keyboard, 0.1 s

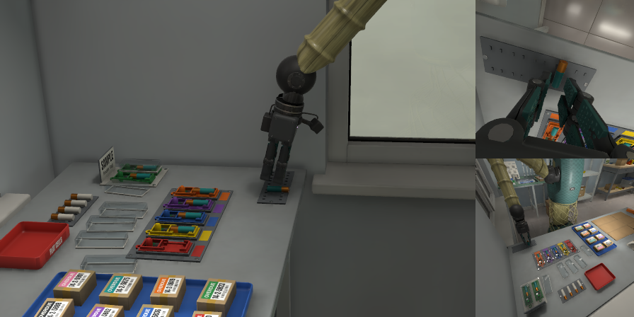R 59 602 1514, -23 97 4, -19 0 -98, 23. Base. Camera 655, -1 35 94, 100 4 0

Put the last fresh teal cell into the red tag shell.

> f3
